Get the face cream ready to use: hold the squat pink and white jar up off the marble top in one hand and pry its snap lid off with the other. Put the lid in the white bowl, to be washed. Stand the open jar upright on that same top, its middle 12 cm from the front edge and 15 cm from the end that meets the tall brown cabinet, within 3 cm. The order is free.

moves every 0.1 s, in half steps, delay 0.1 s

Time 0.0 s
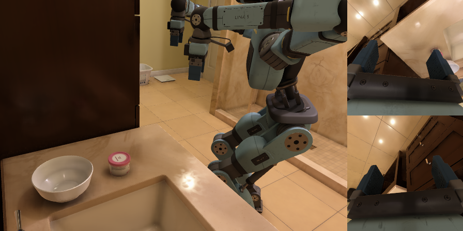C526 R506560576500600500478500403094e538528669 L522565463500600500478500403094e604505407

hold
R501504494498502497500 L492502493500502500500
R503508488494506495500 L482508483500508500500
R505514476488510491500 L465516469500514500500
R507520465483514488500 L448520454500520500500
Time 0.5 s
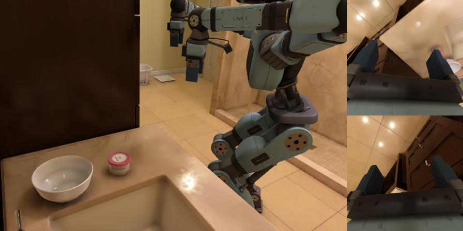C526 R507562573504600495473496404094e537531669 L518567459500600500472500404094e601508406

R508526457478516484500 L437524442500524500500
R507528452477518482500 L431528437500526500500
R509530451476520481500 L428530434500526500500
R510528450474520482500 L428530434498528501500
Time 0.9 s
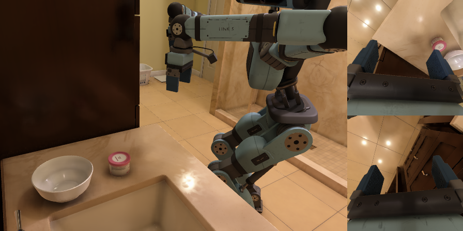C526 R508568562515596476459484410094e535541666 L503573446501600501454501411094e593517403

R509528451474520482500 L427528435498528501500
R510528453476520481500 L427528435498528501500
R509526451476520481500 L431528437498530501500
R507526450474520482500 L435526443498532501500
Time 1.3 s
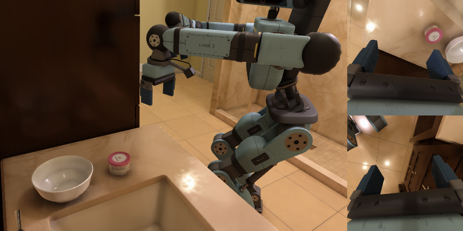C526 R510574551523587456443475422094e534554664 L487579431500600500435500424094e582533401

R509526451474520482500 L445526449498532501500
R507526452476520481500 L451530454500530500500
R507526452476520481500 L451540454498526501500
R507526452475520483500 L445556453498522501500
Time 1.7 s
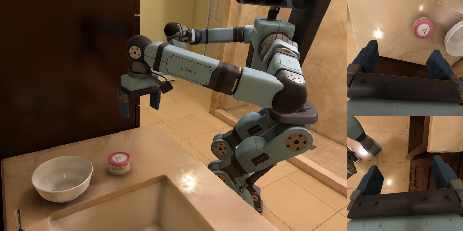C526 R512580540526573437427472437094e535567661 L475586420500600501419501441094e572561404

R507524455475518483500 L448566457498518501500
R505522459478516484500 L458574464498516501500
R503518468483514488500 L470568473498514501500
R503512478488510491500 L480552483498512501500
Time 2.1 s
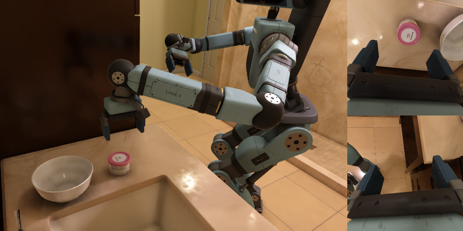C526 R513585531525558423417472452094e538578658 L466602412500600501412501452094e564572409

R503506488492506496500 L490532490
R502502496496502498500 L498512497498502501500
hold
hold
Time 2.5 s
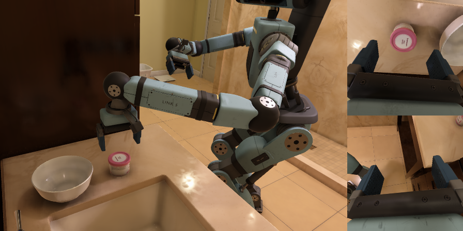C526 R513585530524555420415472455094e539581658 L464606411500600500411500455094e563574410

L498502501
L498516504
L497530510
L495546514
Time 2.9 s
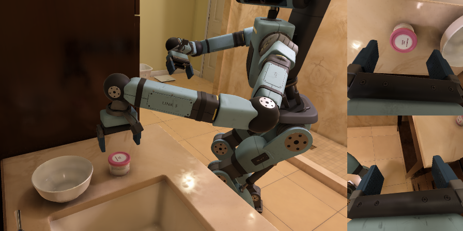C526 R513585530524555420415472455094e538581658 L464609412500600500411500454094e563575410

L495556516
L495552514
L496542508
L498534504
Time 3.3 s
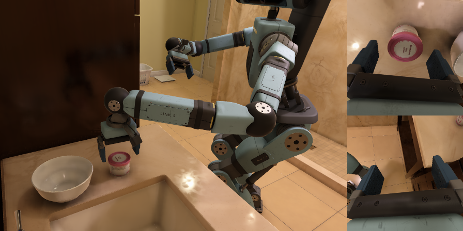C526 R513585530524555420415472455094e538581658 L463620415500600500411500454094e563580412

L500526503500500500460
L500516500500500500460
L500506500500500500460
L500502500500500500460
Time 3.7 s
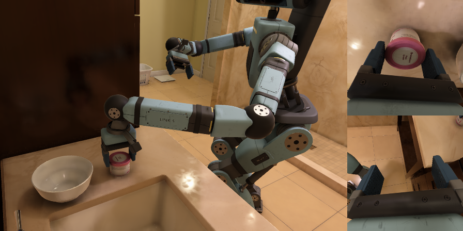C526 R513585530524555420415472455094e538581658 L463624415500600500411500454071e563581413

L500502500500500500490
L500502500500500500490
L500502500500500500490
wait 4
R501504494499502498500 L500484500500502500500
R502506489495504496500 L501466502500504500500
R501510482490508493500 L505440506500504500500
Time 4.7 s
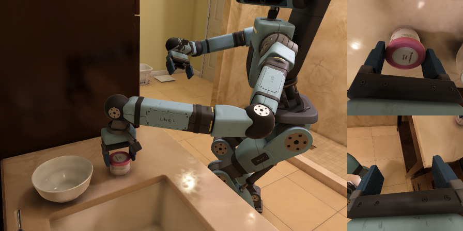C526 R513586529524554419415472456094e539582657 L463622415500600500411500455071e563580412

R502512476486512491500 L511424514500504500500
R505516469483514488500 L521430532500506500500
R505518464481514484500 L533446548500508500500
R504520462481516484500 L543466561502514499500
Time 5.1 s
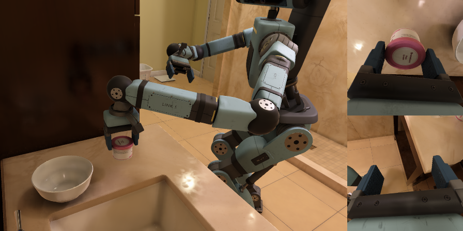C526 R514589523520542412409476467094e542591654 L466608421500600499409499459071e566574409

R504520465479516486500 L550478570502520499500
R504518465479516486500 L556484578502520499500
R504518465479516486500 L558484584500518500500
R504520465480516487500 L559484586500516500500
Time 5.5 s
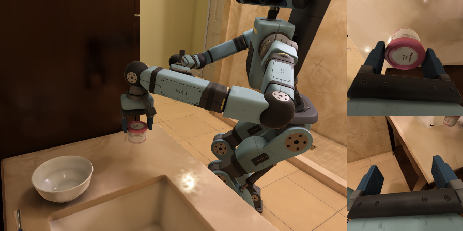C526 R515593514513526404403483482094e547602649 L478603436500600500404500472071e573564404

R504520465482518486500 L560484585502516499500
R504518465481516484500 L560484585502516499500
R502520466479516486500 L560484587502516499500
R503518470483514488500 L559484586502514499500
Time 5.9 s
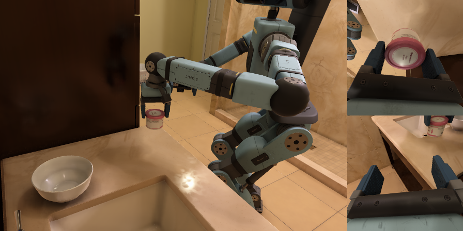C526 R515598507503510401400492496094e554613642 L491599455500600499401500484071e576555402

R502514476487512490500 L558484584502514499500
R500510483490508493500 L559484586502516499500
R500506487494506495500 L559484586502516499500
R502504493 L554486579500514500500
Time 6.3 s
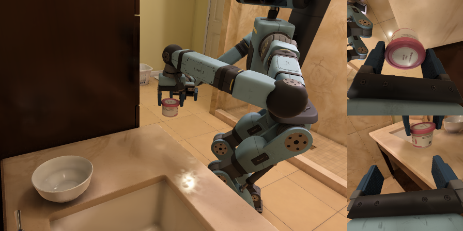C526 R515601502496501400400500504094e559618637 L505596474500600500400500496071e573563404

L547488570500512500500e472544516
L534490552502510499500e477516510
L523492535502506499500
L512498519
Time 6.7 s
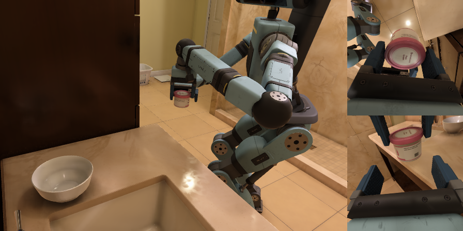C526 R516601501495500400400500505094e559618637 L514593487500600499400500504071e568570407

L504500505500502500500
hold
hold
Re498498501
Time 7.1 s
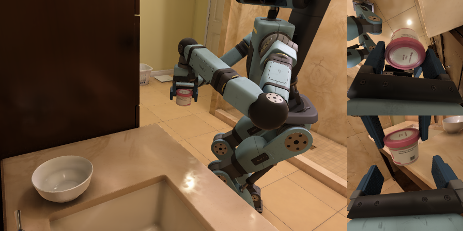C526 R516601501495500400400500505094e559618637 L515593489500600500400500506071e568570407

Re486484508
Re472470516
Re470464517
Re474466515
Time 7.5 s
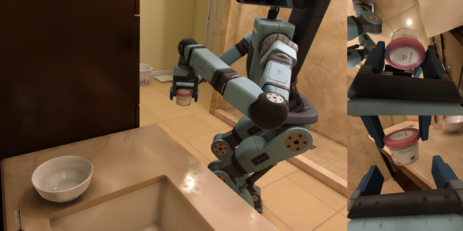C526 R516601501495500400400500505094e554613640 L515593489500600500400500505071e568570407

R498498487e482476496
R498500467e492488469
R499500451e499494451
R498500444e503496443
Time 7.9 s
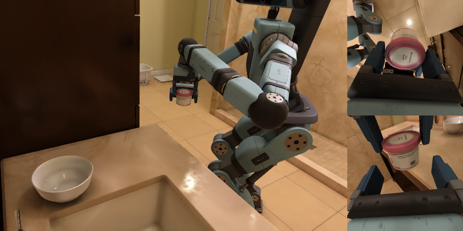C526 R515601495495500400400500505094e552609634 L515593489500600500400500505071e568570407

R498500447e504496445
R499500458500500500460e505496456
R499500476500500500460e503498473
R500500490500500500460e502498489
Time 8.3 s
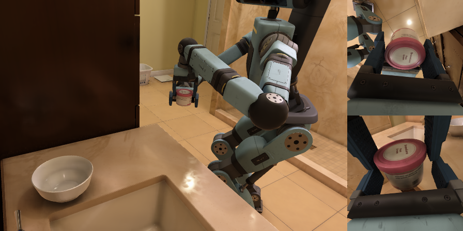C526 R515601485495500400400500505091e553609625 L515593489500600500400500505071e568570407

R500500497500500500460e500498497
R500498500500500500460
R500500500500500500490
R500500500500500500490
R500500500500500500490
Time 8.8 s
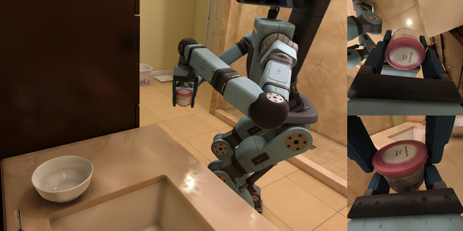C526 R515601485495500400400500505062e553609624 L515593489500600500400500505071e568570407

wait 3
L500496500501500504500
L498494501501500512500
L500492500502500516500
L500490500502500519500
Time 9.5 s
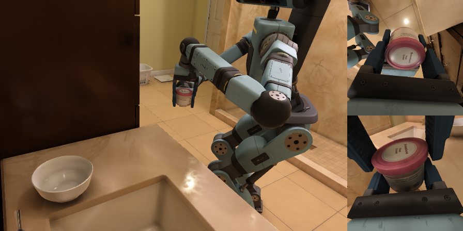C526 R515601485495500400400500505062e553609624 L515592489493600500400493505071e570566406

L500488500501500522500
L500482500501500522500
L501474502501500514500
L501468502500500507500
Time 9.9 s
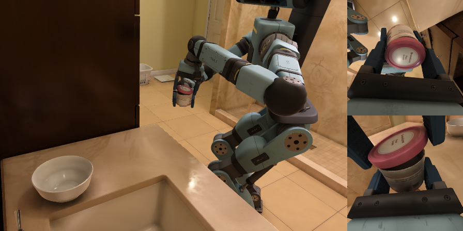C526 R515601485495500400400500505062e553609624 L515588489479598501402478505071e574555403

L499480498
hold
hold
hold
L490494487500500493500
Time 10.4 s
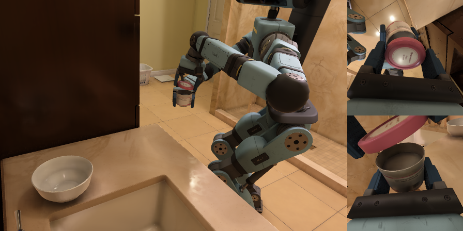C526 R515601485495500400400500505062e553609624 L515585489478597501403477505071e575554403

L479490471500500483500
L464488452500500477500
L452488439498500477500
L446492431496504481500
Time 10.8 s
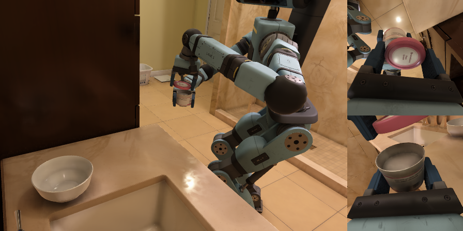C526 R515601485495500400400500505062e553609624 L509583481491600501401491505071e573558403

L442502429492510486500
L438508424491514494500
L434512422491514502500
L433512420491514504500
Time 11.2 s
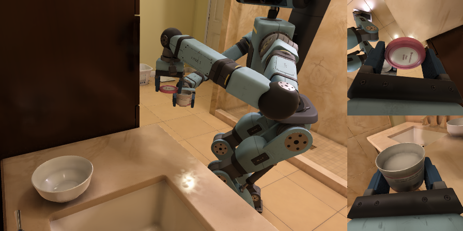C526 R515601485495500400400500505062e553609624 L495584464499600497401500513071e571561404

L430512420491514504500
L430512420491514504500
L432512419491516504500
L432512419490516503500
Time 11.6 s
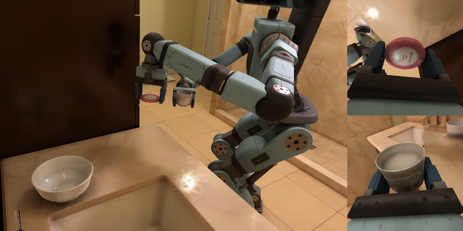C526 R515601485495500400400500505062e553609624 L480586447496600491403499524071e567565406

L430512420488514504500
L429514421491514504500
L430512420491514504500
L432510419491516504500
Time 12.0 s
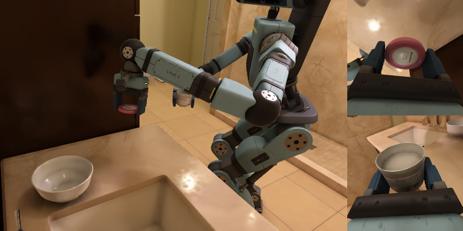C526 R515601485495500400400500505062e553609624 L464589428494599486406499535071e560571411

L430510420489516506500
L433512423489516506500
L434512425488518504500
L436516428488516504500
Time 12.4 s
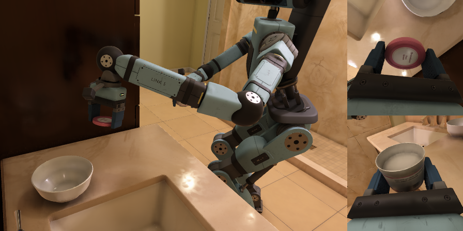C526 R515601485495500400400500505062e553609624 L449592411489598481411500546071e550573417

L439520431491512504500
L442532436
L446540441
L458540454
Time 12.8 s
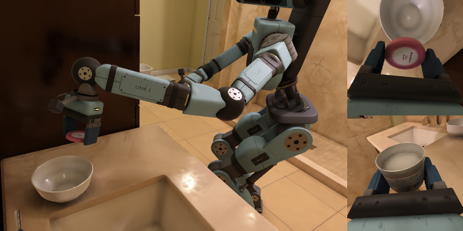C526 R515601485495500400400500505062e553609624 L436598396487597478415500553071e537572427

L473532470
L486516485
hold
hold
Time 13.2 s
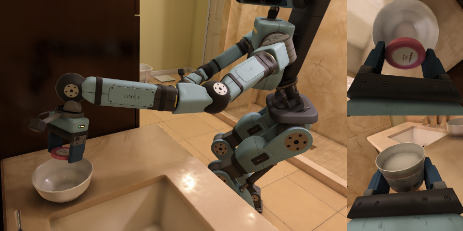C526 R515601485495500400400500505062e553609624 L431604390486596477415500553071e533571431

hold
L498516497498500501500
L495532494
L493550490498500501500
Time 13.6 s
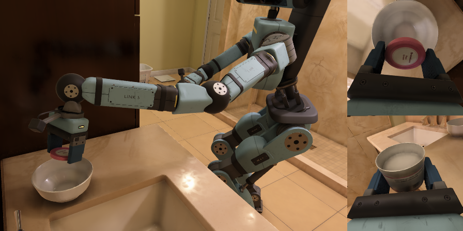C526 R515601485495500400400500505062e553609624 L431606390485596476415500553071e532572431

L493560490497500502500
L492558493497500502500
L494550492497500502500
L496540495
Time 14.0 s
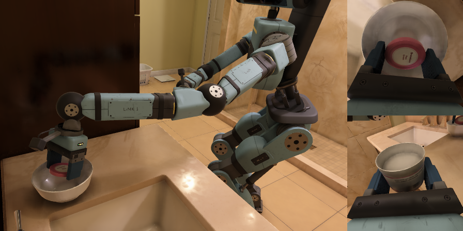C526 R515601485495500400400500505062e553609624 L429618388484595475415500553071e530576434

L499536498
L500530500
L500524500500500500510
L500514500500500500506
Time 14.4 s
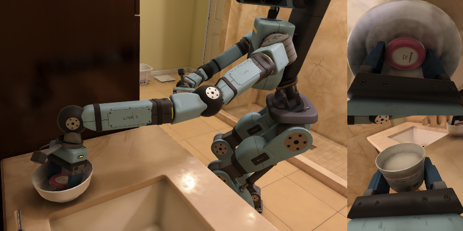C526 R515601485495500400400500505062e553609624 L429626387484595474415500553071e529577436

hold
hold
hold
hold
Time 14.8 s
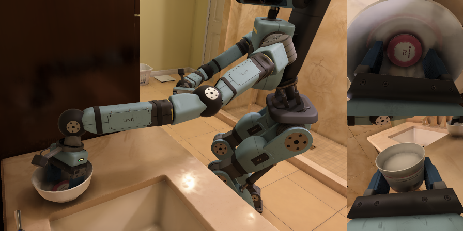C526 R515601485495500400400500505062e553609624 L429627387484595474415500553077e529578437

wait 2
L500480500
L500454500
L500428500
L504410502500500500517
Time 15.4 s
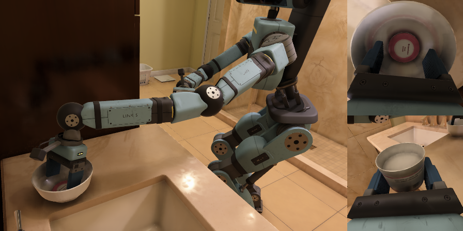C526 R515601485495500400400500505062e553609624 L429618387484595474415500553077e530575434

L514404515
L527412533
L544438552504494499500
L557462567508486497500
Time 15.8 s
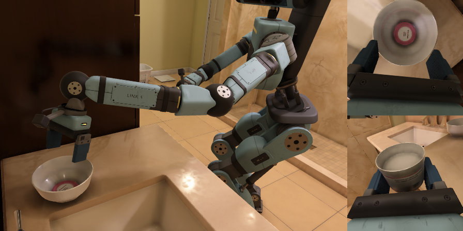C526 R515601485495500400400500505062e553609624 L435599394484595474414499551094e539574426

L564478577509486496500e563504453
L568486581509488496500e562500456
L571486582509488496500
L569486583509488498500
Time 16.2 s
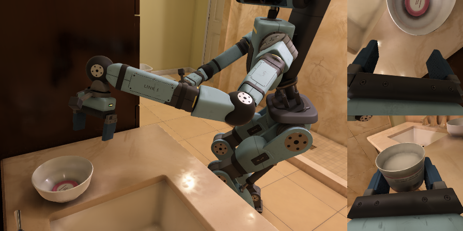C526 R515601485495500400400500505062e553609624 L450595412489597478409499542094e552574416

L569486583509488498500
L569486583509488496500
L569486583509488496500
L569486583509488496500
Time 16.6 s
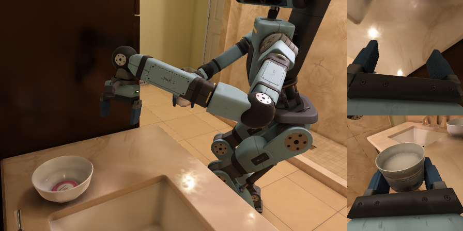C526 R515601485495500400400500505062e553609624 L465592430491598483406498534094e562571410

L569484583509488496500
L569484583509488496500
L568486584510488497500
L569486583509488498500
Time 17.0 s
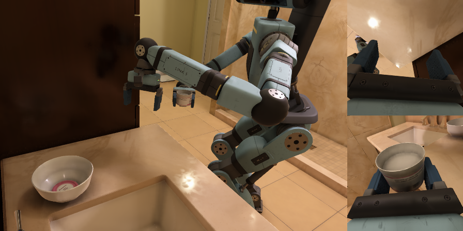C526 R515601485495500400400500505062e553609624 L481588448494599488403498525094e568566406

L569486583508490497500e513472490
L566484583509488496500e507470492
L566484583509488496500
L569484583509488496500
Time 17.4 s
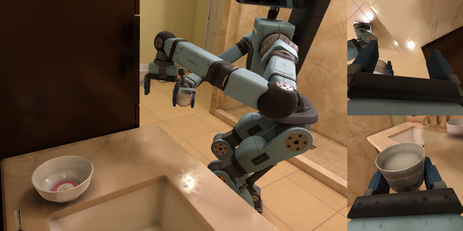C526 R515601485495500400400500505062e553609624 L496584467497600493401498516094e570561405

L569484583510488497500
L566488583510488497500e486508505
L559502576508488497500e482512509
L549520563506492498500
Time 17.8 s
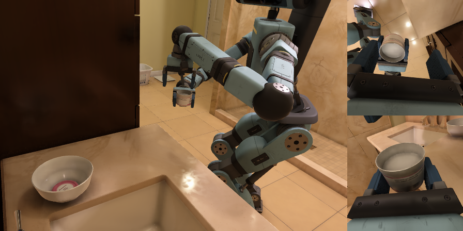C526 R515601485495500400400500505062e553609624 L511582484499600498400499507094e567563406

L530542537
L510554513503498498500
L500548503
L500536500
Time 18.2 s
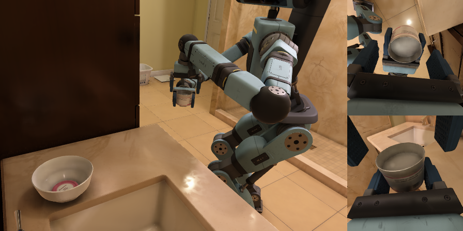C526 R515601485495500400400500505062e553609624 L515592489500600500400500505094e568565406

L500520500
hold
hold
L500500500500500500460
L500500500500500500460
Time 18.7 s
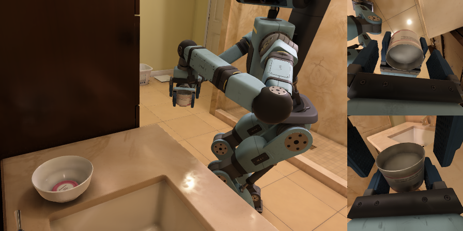C526 R515601485495500400400500505062e553609624 L515595489500600500400500505094e568565406

L500502500500500500460
L500502500500500500460
L500500500500500500460
L500500500500500500490
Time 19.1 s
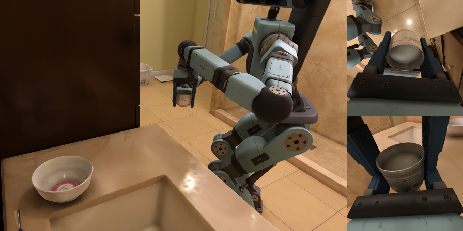C526 R515601485495500400400500505062e553609624 L515595489500600500400500505063e569565406

L500500500500500500490
L500500500500500500490
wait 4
R500498500500500500532
hold
hold
hold
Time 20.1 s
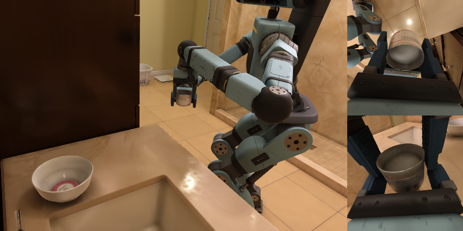C526 R515601485495500400400500505094e553609624 L515595489500600500400500505062e569565406

R500502507 L500498493
R501502522 L499498476
R503500540 L491504454
R503498558 L480510433
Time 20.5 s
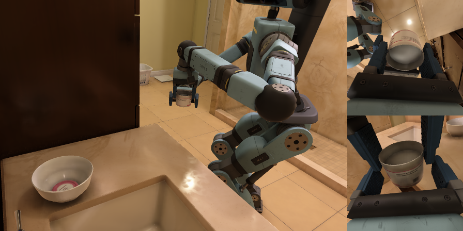C526 R515601488495500400400500505094e552609629 L514596485500600500400500505062e573556403

R503500568 L461518424
R503500570 L441528427
R501502559 L429536431
R501502539 L425540433
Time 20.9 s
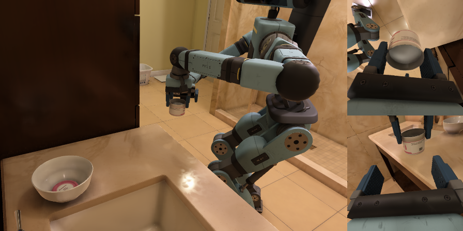C526 R516601503495500400400500505094e552610644 L504601469501600501400501505062e577548402

R502500523 L429542438498500501500
L434544442
L445550453
L463560470
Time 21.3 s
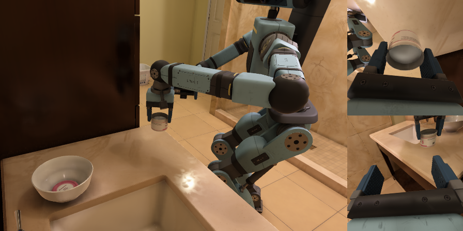C526 R516601507495500400400500505094e553610647 L489611455501600500400501505062e573559403

L479560486
L492550496
L498538501
L501528502
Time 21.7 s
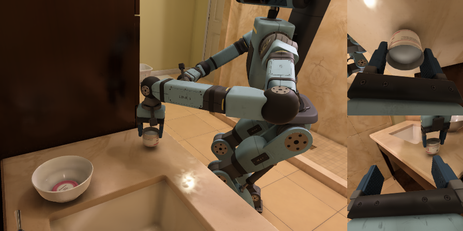C526 R516601507495500400400500505094e553610647 L485623452500600500400500505062e572566405

L501518502500500500524
L501508502
hold
hold
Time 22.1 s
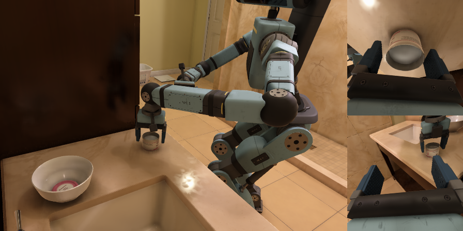C526 R516601507495500400400500505094e553610647 L485626452500600500400500505086e572567405

hold
hold
L500480500
L500458500
L500432500
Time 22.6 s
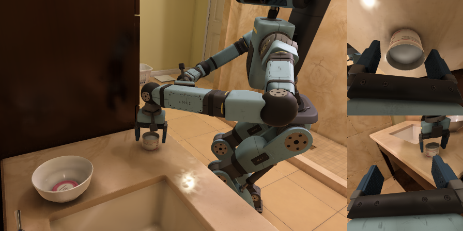C526 R516601507495500400400500505094e553610647 L485623452500600500400500505086e572565405

L504416502500500500508
L517408502
L531408505
L544422509
